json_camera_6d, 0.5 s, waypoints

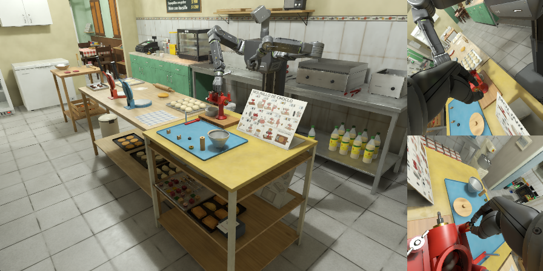R 113 -294 1891, 3 90 43, -16 43 -89, 0, tips 7 32 103, 15 50 104, 5 37 57, -8 34 52, -17 33 47. L 345 -437 1783, 3 91 42, 59 33 -74, 7, tips 12 -26 104, 13 -53 105, 5 -37 62, -8 -34 55, -18 -33 50. Base. Camera 765, -3 -91 -42
{"right": {"position": [0.113, -0.294, 1.891], "rotation": [0.986, 0.040, -0.160, -0.161, 0.433, -0.887], "gripper": 0.000, "thumb": [0.007, 0.032, 0.103], "index": [0.015, 0.050, 0.104], "middle": [0.005, 0.037, 0.057], "ring": [-0.008, 0.034, 0.052], "little": [-0.017, 0.033, 0.047]}, "left": {"position": [0.345, -0.437, 1.783], "rotation": [0.806, -0.270, 0.527, 0.592, 0.327, -0.737], "gripper": 0.007, "thumb": [0.012, -0.026, 0.104], "index": [0.013, -0.053, 0.105], "middle": [0.005, -0.037, 0.062], "ring": [-0.008, -0.034, 0.055], "little": [-0.018, -0.033, 0.050]}, "base": [0.000, 0.000, 0.000]}

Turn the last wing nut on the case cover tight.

{"right": {"position": [0.110, -0.296, 1.890], "rotation": [0.907, 0.153, -0.393, -0.421, 0.395, -0.817], "gripper": 0.000, "thumb": [0.013, 0.033, 0.103], "index": [0.014, 0.046, 0.104], "middle": [0.005, 0.037, 0.054], "ring": [-0.008, 0.034, 0.049], "little": [-0.018, 0.033, 0.044]}, "left": {"position": [0.343, -0.438, 1.784], "rotation": [0.806, -0.270, 0.527, 0.592, 0.325, -0.738], "gripper": 0.007, "thumb": [0.012, -0.025, 0.104], "index": [0.012, -0.053, 0.105], "middle": [0.005, -0.036, 0.062], "ring": [-0.008, -0.034, 0.055], "little": [-0.018, -0.033, 0.049]}, "base": [0.000, 0.000, 0.000]}
